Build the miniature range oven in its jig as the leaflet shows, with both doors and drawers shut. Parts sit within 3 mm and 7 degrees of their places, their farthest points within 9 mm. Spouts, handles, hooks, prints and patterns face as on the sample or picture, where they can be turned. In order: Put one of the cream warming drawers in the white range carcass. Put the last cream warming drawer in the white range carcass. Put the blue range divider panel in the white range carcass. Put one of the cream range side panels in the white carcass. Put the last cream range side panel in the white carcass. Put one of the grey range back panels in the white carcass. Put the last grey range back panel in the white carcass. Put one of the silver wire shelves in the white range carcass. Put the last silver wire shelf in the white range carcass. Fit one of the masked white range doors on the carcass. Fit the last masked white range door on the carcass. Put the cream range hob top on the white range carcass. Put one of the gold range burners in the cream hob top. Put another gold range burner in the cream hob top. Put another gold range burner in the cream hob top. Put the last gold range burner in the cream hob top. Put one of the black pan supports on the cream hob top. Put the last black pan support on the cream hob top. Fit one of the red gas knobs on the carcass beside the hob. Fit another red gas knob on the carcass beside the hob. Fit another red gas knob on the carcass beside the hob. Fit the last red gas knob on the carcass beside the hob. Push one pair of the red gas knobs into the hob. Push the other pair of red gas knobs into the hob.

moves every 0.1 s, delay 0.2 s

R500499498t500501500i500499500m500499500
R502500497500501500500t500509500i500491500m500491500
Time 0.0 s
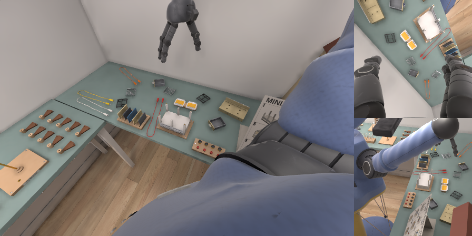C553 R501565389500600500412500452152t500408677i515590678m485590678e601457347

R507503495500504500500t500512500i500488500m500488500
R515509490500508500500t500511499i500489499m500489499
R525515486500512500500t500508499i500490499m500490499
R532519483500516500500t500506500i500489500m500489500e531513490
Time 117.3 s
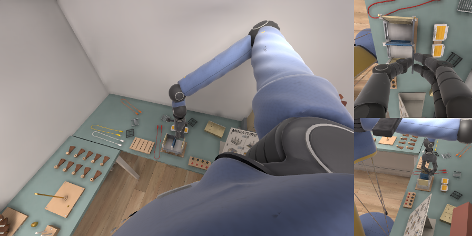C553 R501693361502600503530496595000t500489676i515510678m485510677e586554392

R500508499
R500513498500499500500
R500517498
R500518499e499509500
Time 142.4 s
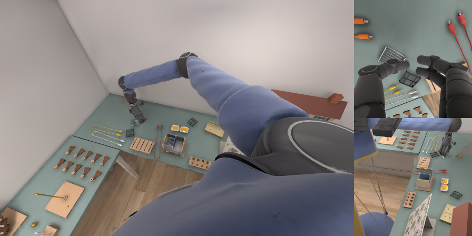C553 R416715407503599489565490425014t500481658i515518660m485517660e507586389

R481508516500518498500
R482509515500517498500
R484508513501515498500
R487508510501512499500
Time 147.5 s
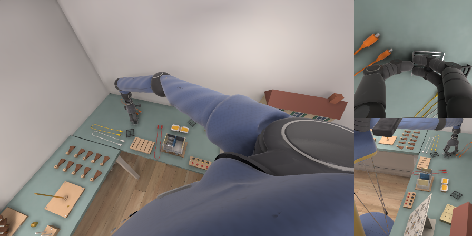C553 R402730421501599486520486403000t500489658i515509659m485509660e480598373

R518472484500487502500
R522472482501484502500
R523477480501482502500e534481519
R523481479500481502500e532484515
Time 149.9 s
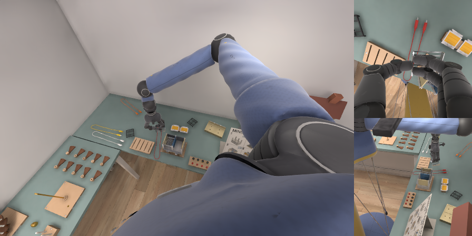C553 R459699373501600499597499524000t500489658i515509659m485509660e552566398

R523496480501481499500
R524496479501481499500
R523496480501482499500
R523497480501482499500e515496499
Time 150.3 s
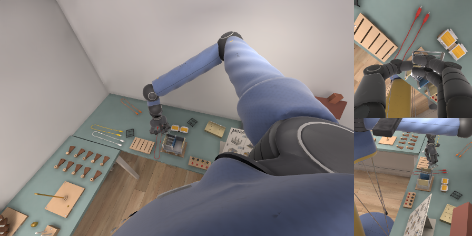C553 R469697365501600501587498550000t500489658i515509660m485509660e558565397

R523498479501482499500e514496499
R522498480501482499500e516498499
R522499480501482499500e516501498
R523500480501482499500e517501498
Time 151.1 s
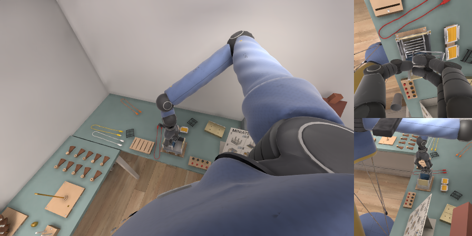C553 R489698348501600506548495588000t500489658i515509660m485509660e568564396

R512507489501491499500e510507498
R509508491501493499500e509508498
R507506493500494500500e509505497
R504504495500496500500e508503498
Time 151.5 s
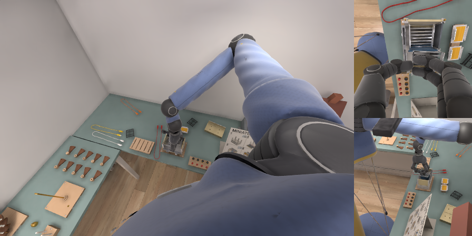C553 R495702344502600507533493594000t500489658i515509660m485509660e571568395

R503503496
R501501497500499500500
hold
hold
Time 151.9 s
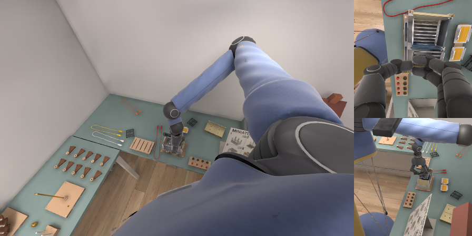C553 R496704342501600507529493595000t500489658i515509660m485509660e572569395

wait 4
R498499499
hold
hold
hold
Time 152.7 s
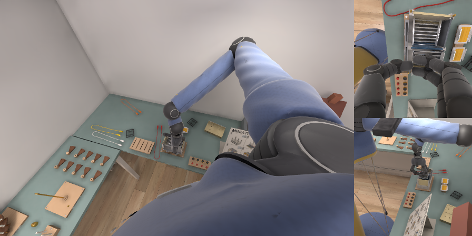C553 R496704342501600506529493596000t500489658i515509660m485509660e572569395

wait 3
R500502499
R500504500
R500505500500500499500
R500505500
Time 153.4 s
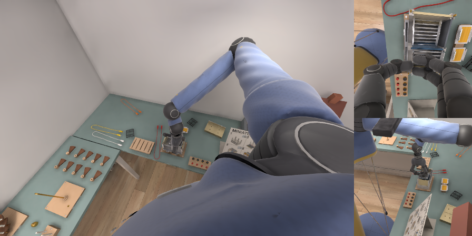C553 R496705343501600506529493596000t500489658i515509660m485509660e572570395

R500504499
R500502498
R500501498
hold
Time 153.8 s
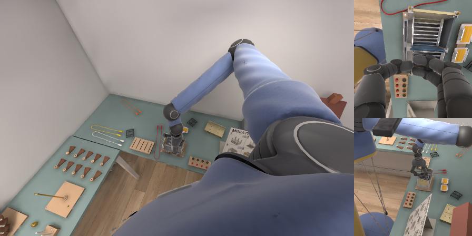C553 R496707343502600506529493596000t500489658i515509660m485509660e571571394

hold
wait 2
R499503499
R499507499
R500509498
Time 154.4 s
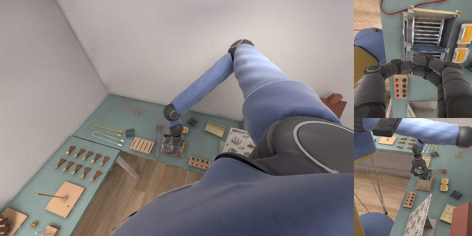C553 R496708343502600506529493596000t500489658i515509660m485509660e571572394

R500510499
R499509499499499501500
R499508498
R500505498500500500500
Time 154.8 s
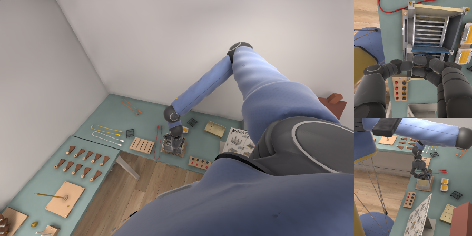C553 R496713343502600506528494596000t500489658i515509660m485509660e572575394

R500503499
R499501499
hold
hold
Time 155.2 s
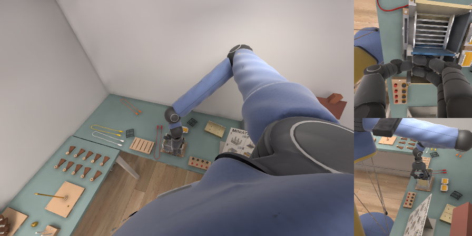C553 R496715343502600505528494596000t500489658i515509660m485509660e572577393

R500499499
hold
Ri500493495
hold
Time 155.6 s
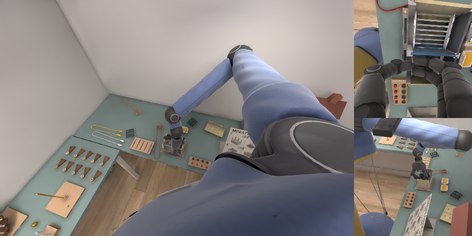C553 R496715343502600505528494596000t500489658i515509660m485509660e572577393

hold
R499498499t500504498i500497498m500497498
Rt500501500i500500501m500499500
R500498498t500498500i500502501m500501500
R500498498t500497500i500503500m500503500
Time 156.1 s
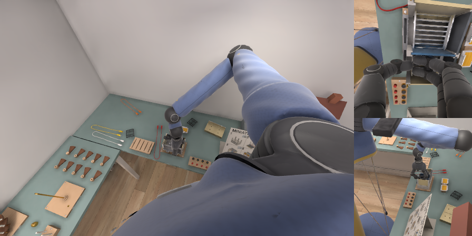C553 R496715343502600505528494596000t500488659i515509660m485509660e572577393

Rt500496499i500504499m500504499
R499498499m500504500
R499495499i500503500m500503500
R500491499m500502500
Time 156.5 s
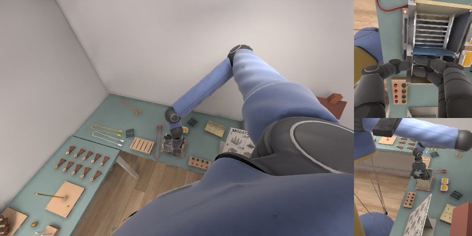C553 R496715343502600505528494596006t500484658i515513659m485513660e572577393

R500487498e502490501
R500485498
R499482498
R499482499
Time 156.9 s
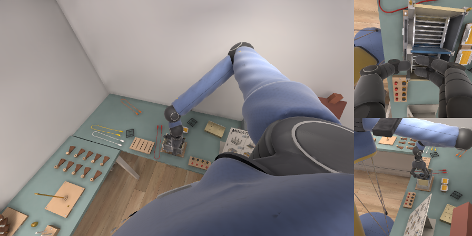C553 R496711343501600506528494596008t500484658i515514660m485515660e572574394

R499485499
R500488499
R499492499
R499495498
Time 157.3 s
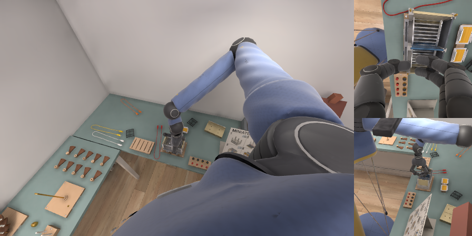C553 R496704343501600506528494596008t500484658i515514660m485515660e573569395

hold
hold
R500498499
hold
hold
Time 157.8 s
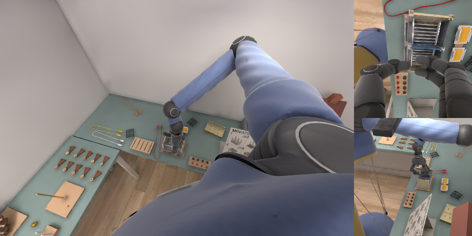C553 R496703343502600505528494596008t500484658i515514660m485515660e573568395

hold
R499493498t500499500i500502500m500501500
R499487498
R499484499m500501500
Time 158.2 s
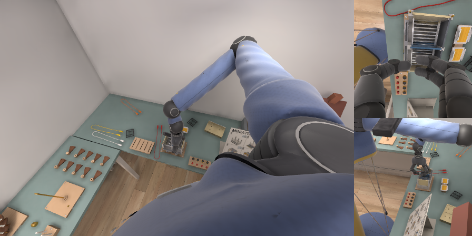C553 R496702343502600505528494596009t500484658i515515660m485515660e573568395

R500485499
R500491498
hold
hold
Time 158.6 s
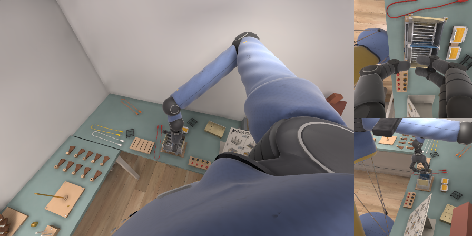C553 R496696343501600505528494596011t500483658i515516660m485516660e573564395

hold
B499502499
B496507498
R499498498 B492513496
B489520493
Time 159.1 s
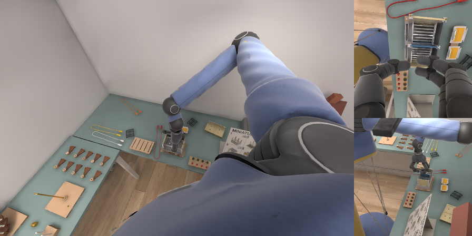C553 R496697342502600505528494596011t500483658i515516660m485516660e572564394

B485527491
B481534489
B478540487
B475545485
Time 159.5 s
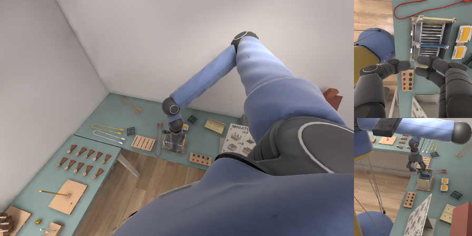C553 R495696342502600505528495596011t500483658i515516660m485516660e571564394

B472549484
B470554482
B469557481
B467560480
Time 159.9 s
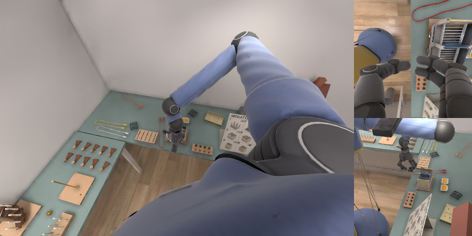C553 R496696342502600505528494596011t500483658i515516660m485516660e572564391

B466561480
B466562480
B466562479
B467560480
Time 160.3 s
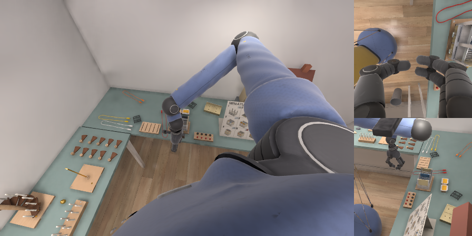C553 R496696343502600505528494596011t500483658i515516660m485516660e572564391

B468559481
B469557481
B471553482
B473548484
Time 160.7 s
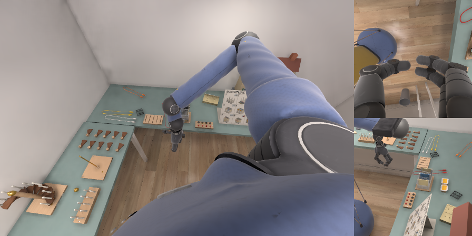C553 R496696343502600505528494596011t500483658i515516660m485516660e572564392

B476544486
B479539487
B482532489
B485525492
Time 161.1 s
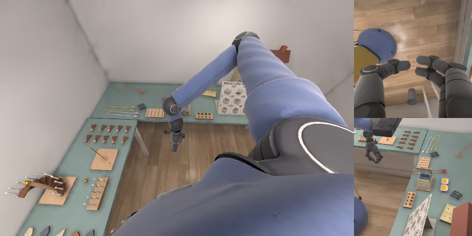C553 R496696343502600506528494596011t500483658i515516660m485516660e573564394

B489519494
B494512496
B497505498
hold
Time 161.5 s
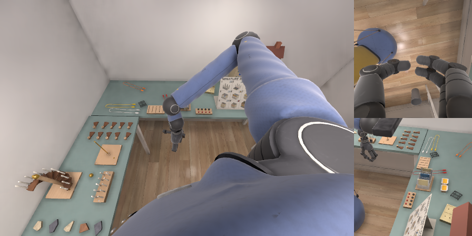C553 R496696344502600506528494596011t500483658i515516660m485516660e574564396

hold
hold
hold
hold
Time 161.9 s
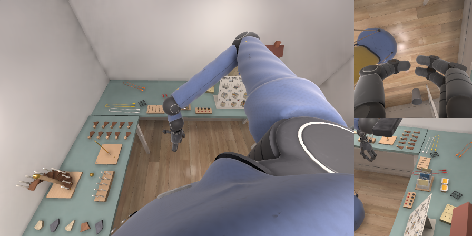C553 R496697343502600505528494596011t500483658i515516660m485516660e573564395

hold
hold
hold
R500497501500502500500
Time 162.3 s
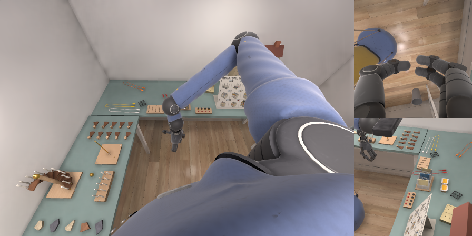C553 R496696343502600505528494596011t500483658i515516660m485516660e573564395

R499495503500505500500
R499493507501510501500
R500491511501514501500
R500489514501516501500
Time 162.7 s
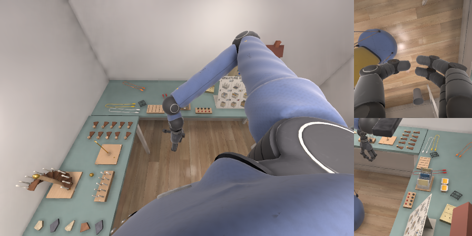C553 R496695344502600505533494594011t500483658i515516660m485516660e574563395

R499489516501518501500
R499490516501519501500
R499491516501519501500e514491498
R499491515501518501500
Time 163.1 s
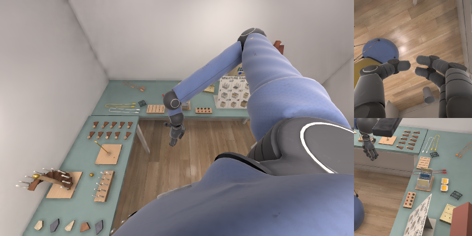C553 R496691351501600506556494583011t500483658i515516660m485516660e580560394

R499490515501518501500
R500491515501518502500
R500491516502518502500
R500491516502519501500
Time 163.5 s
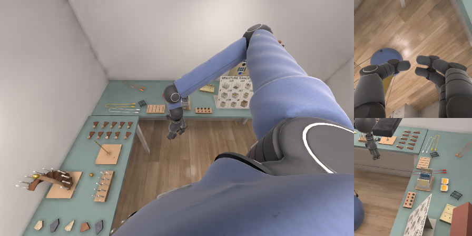C553 R496688358501600507577495564011t500483658i515516660m485516660e584556393

R500492515501518501500
R499492516501518502500e512494496
R499492516501518502500e510492497
R500492515501519501500e509495498
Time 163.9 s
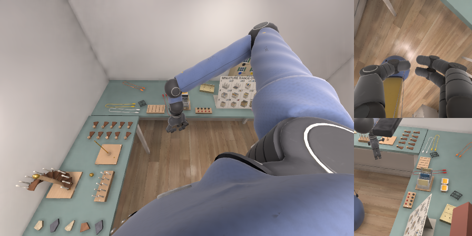C553 R496685366501600508592496540011t500483658i515516660m485516660e588554392

R500492514501518501500
R499491516501518502500
R500492516501518502500
R500492515501518502500
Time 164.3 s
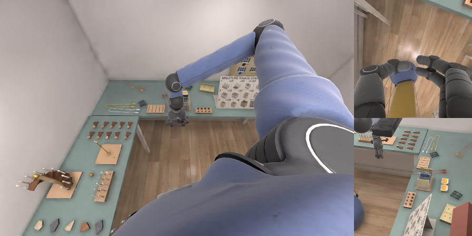C553 R496682373501600508599498513011t500483658i515516660m485516660e590553391

R499493515501518502500
R499493515501518501500
R500493515501518501500e504495499
R500493516501519502500
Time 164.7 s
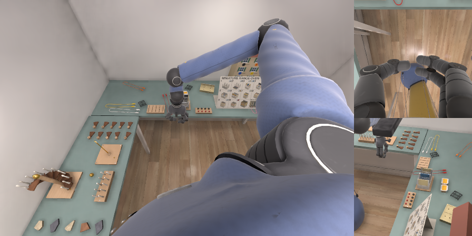C553 R496679381500600509599501485011t500483658i515516660m485516660e593552390

R500493516501519502500
R500493515501518502500
R500493516502518502500
R499493516502518502500
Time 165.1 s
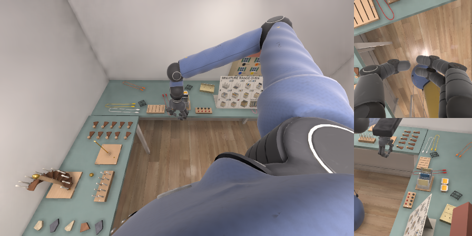C553 R497676388501600510590504458011t500483658i515516660m485516660e595550389

R499493515501518502500
R499493515501518502500
R499493515501518502500
R500494515501518502500e502498500
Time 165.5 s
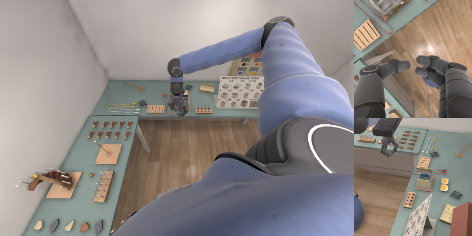C553 R497674396500599511575507434011t500483658i515516660m485516660e596550388

R500495515501518502500e502498499
R500495515501518502500e502499499
R500495515501518502500
R500494516501518503500
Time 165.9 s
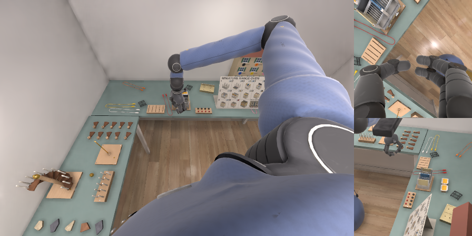C553 R497672403500599511554509416011t500483658i515516660m485516660e596549388

R500495516501519503500
R500494515501519502500
R499494515501518502500
R499495515501517502500
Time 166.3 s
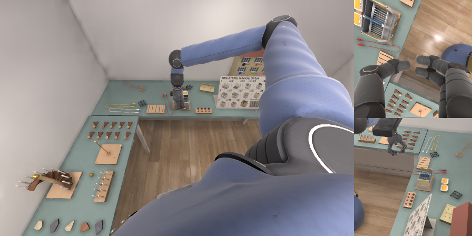C553 R497670411500599512527512405011t500483658i515516660m485516660e597549388

R500495515501518502500
R500495515501518502500
R500495515501518503500e499498500
R499496515501518503500e500498500
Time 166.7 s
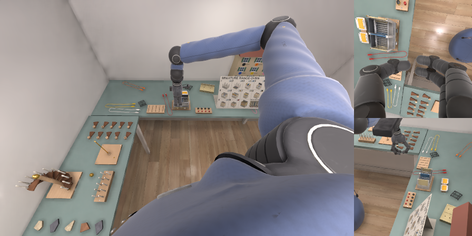C553 R497669417500599513504513401011t500483658i515516660m485516660e597550388

R499496516502518503500
R500496515501518502500
R500497515501518502500
R499497515501518503500
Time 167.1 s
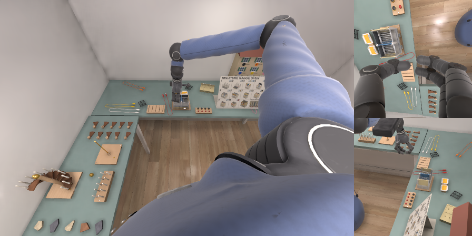C553 R497668425500599514476513404011t500483658i515516660m485516660e596549388

R499497515501518503500
R500497515501518503500
R500497516501519503500
R499496515501518503500
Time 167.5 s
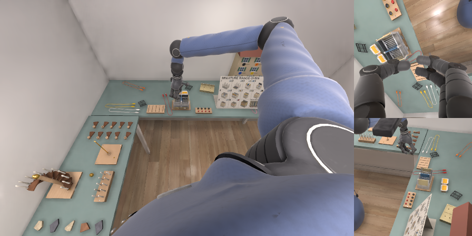C553 R497667433500599514447512416011t500483658i515516660m485516660e595551389

R499496515501518503500e495500502
R500497515501518503500
R500497516502518503500
R500499515501518503500
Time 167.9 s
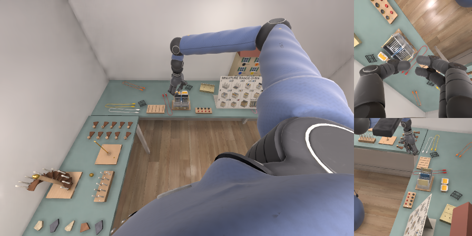C553 R497666441500599515425510435011t500483658i515516660m485516660e593551389

R500499515501518503500
R500500515501518503500
R500500515501518503500
R500500515501518503500
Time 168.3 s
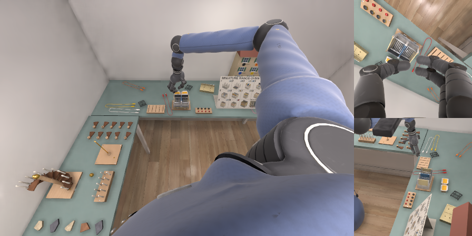C553 R497667448499599516410506458011t500483658i515516660m485516660e592553390

R499500515501518503500
R499500515501518503500
R500501515501518503500e493505502
R500500515502518503500e493504502
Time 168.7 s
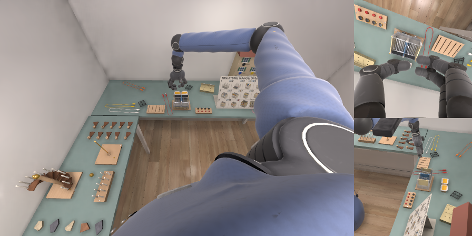C553 R497668455500599517401502484011t500483658i515516660m485516660e589556391

R500500516502518503500e493505502
R500501515501518503500e492507502
R499502515501518504500e490508503
R499502515501518504500
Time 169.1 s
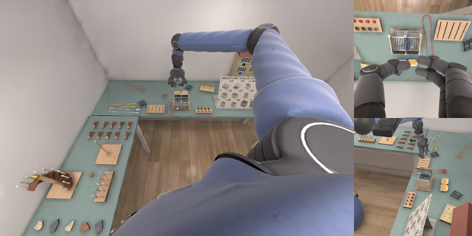C553 R498668462500598518400498509011t500483658i515516660m485516660e587556391

R500505515501518503500
R500507515501518503500
R500506514501517504500
R500503508501510502500
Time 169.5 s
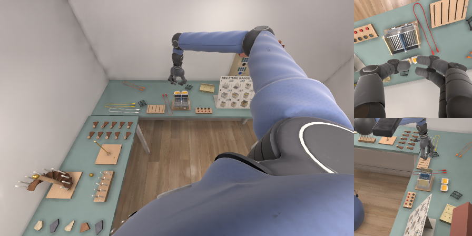C553 R498670470500598518407493536011t500483658i515516660m485516660e583559392

R500500501
R499498498501500500500
hold
R500499499500501500500
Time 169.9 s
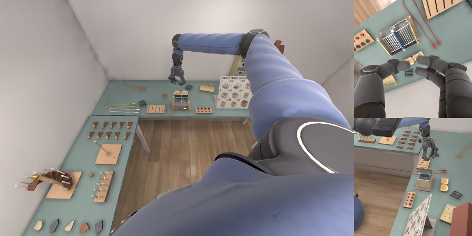C553 R498673474500598519414490550011t500483658i515516660m485516660e581561392

R500502506500508502500
R499505513501515503500
R500507515501517503500
R499508515501518504500
